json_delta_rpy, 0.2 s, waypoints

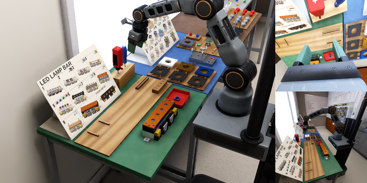R 594 -59 263, 22 -1 -98, -5 -100 0, 64. Base. Camera -155 1264 1029, 40 -72 -56, -87 -48 0

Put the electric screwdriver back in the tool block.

{"done": true}
